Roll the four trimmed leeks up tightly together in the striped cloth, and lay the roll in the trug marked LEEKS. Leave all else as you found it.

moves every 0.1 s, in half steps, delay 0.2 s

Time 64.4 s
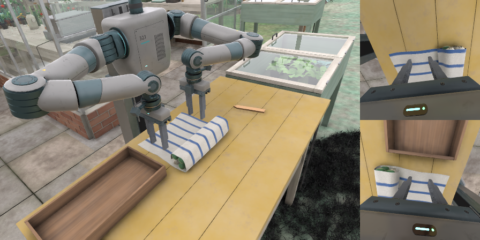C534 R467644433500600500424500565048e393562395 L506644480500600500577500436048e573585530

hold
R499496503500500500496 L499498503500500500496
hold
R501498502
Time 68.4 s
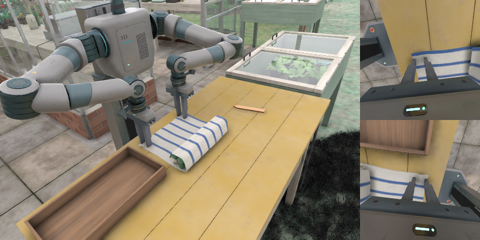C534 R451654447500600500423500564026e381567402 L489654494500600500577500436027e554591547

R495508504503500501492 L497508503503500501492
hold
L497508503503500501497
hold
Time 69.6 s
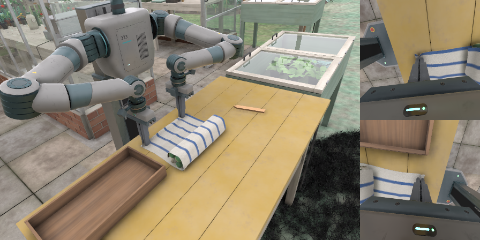C534 R451654447500600500423500564002e381567402 L489654494499600500577501436002e554591547

hold
hold
hold
hold
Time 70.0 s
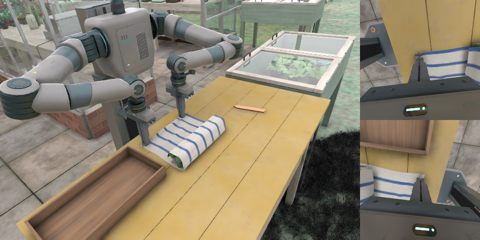C534 R451654447500600500423500564002e381567402 L489654494499600501577501436002e554591547

hold
hold
hold
hold
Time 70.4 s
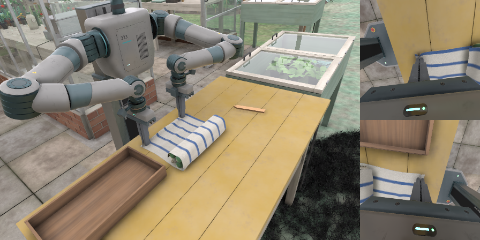C534 R451654447500600500423500564002e381567402 L489654494499600501577501436002e554591547

R506474495 L509474496500498500500
R517442485e506462499 L520440486499498498500e504484498
R533408476499500498500 L533406476e514434496
R541390470 L541388470
R553386462497500499500 L554384460
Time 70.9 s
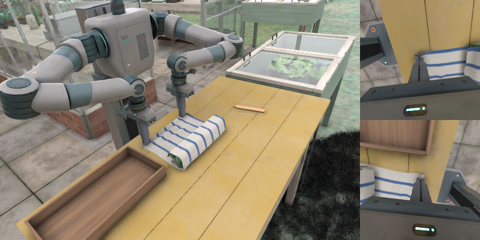C534 R452650445499600501423499564002e382563402 L490650493499600501577501436002e555589547

R563390451 L565386450499500498500
R576400441 L578396440
R586410434e551454505 L588410433e504420498
R594426428e562462506 L597426424e500418496
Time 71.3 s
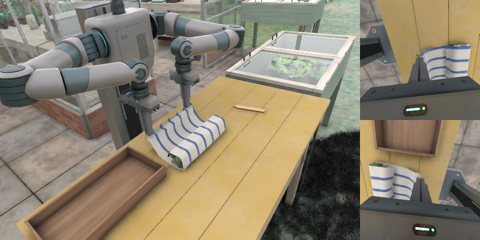C534 R460633439500600500423500564002e385555403 L499632486500600500577500436002e557574546

R601440423e570470508 L604442419e498430490
R606462418e578484508 L608462415
R608484415e586496509 L612484413
R606512416 L611516416
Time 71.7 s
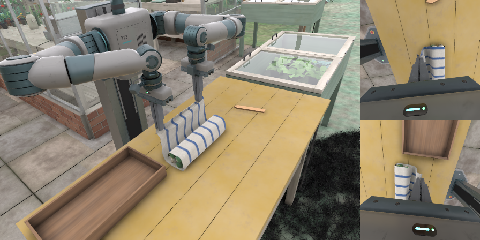C534 R475622427500600501423499564002e395549404 L514621473500600501577501436002e556563545

R600540421 L606546420
R587570431 L590576432
R572592445 L572598445
R549604462 L548608465
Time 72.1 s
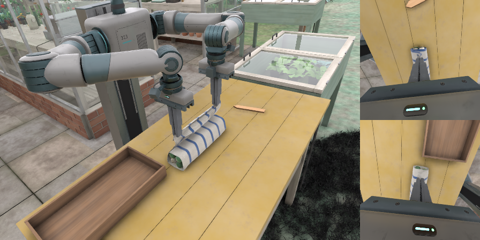C534 R491623414499600501423499564002e409552405 L530623460499600501577501436002e553564540

R528604479 L527608481
R506592495 L508592498
R492572506 L493574508
R489546509e497520499 L490546511
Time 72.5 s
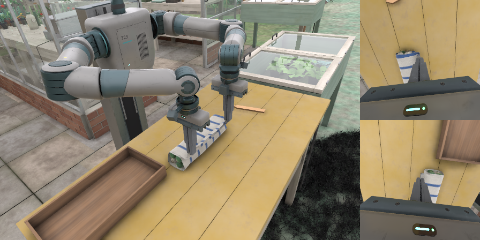C534 R499639407499600501423499564002e415560406 L538639453500600501577501436002e551573537

hold
hold
hold
hold
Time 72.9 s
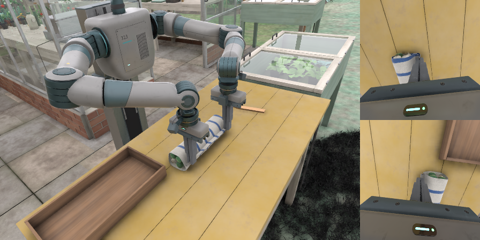C534 R498647408500600500423500564002e414562405 L537647454500600500577500436002e551577538

hold
R499498503500500500518 L499498503500500500518
hold
hold
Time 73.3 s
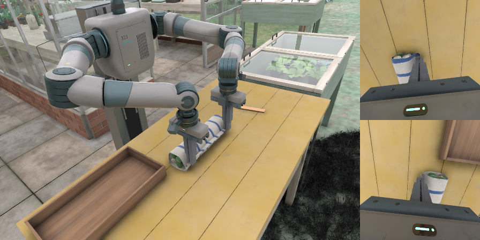C534 R498647408500600500423500564007e414562405 L537647454500600500577500436013e551577538

L499498503
R501500502 L499502503
R504520498 L504518500
R512538492 L512536492
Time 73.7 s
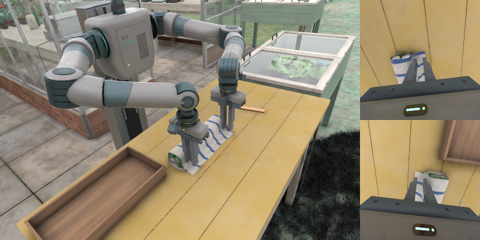C534 R498647408500600500423500564020e414563405 L537647454500600500577500436020e551577538

R533540476 L533536476
R552520460 L552520460
R550468466 L548470465
R532418483 L531424481
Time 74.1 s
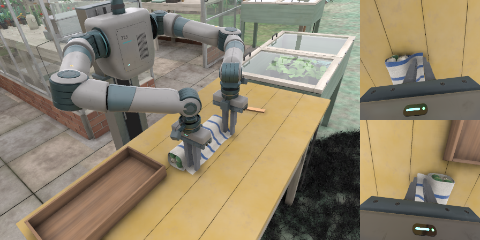C534 R502652405500600501423500564020e419566406 L541652451500600501577500436020e549579536

R513388518 L514390507
R500386553 L509380533
R497418589 L517396565
R499452617498500501540e512466508 L524418590500500500530
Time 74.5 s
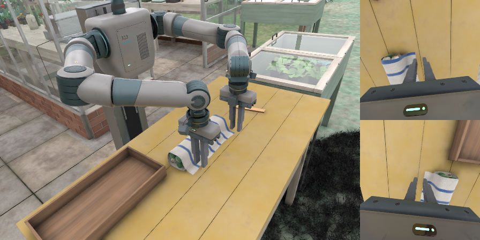C534 R506639404500600500423500564020e421560407 L545639450500600500577500436020e549572535

R498480635501500502540 L531440609
R499492641500500500540 L530450618
R496506640501500502536 L531454624
R497514627 L531456624
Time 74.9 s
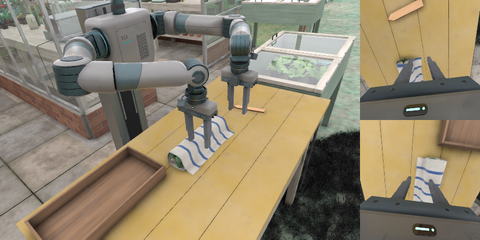C534 R506633423500600500423500564071e423555408 L549628464501600500577499436050e559566549

R496516592 L532458626
R498510554 L530462618
L520472587
hold
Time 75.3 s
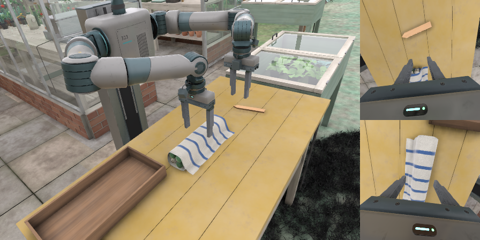C534 R506635439500600499423500564096e427555410 L555621483501600500577499436050e567563567

L503492521
hold
hold
hold
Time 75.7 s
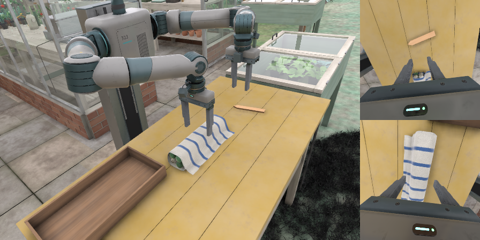C534 R506636440500600500423500564096e428556410 L556619489500600500577500436050e569563573

hold
hold
hold
L496500500
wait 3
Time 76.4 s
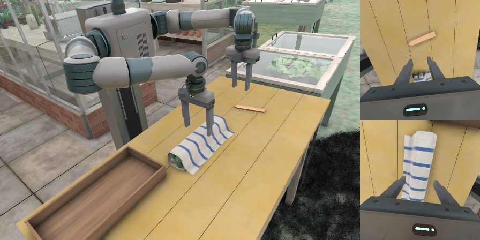C534 R506636440500600500423500564096e428556410 L556619489500600500577500436050e569563573

L499498503
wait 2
R498532501499500498500
R499566498
R497588499e512548501
R499586498
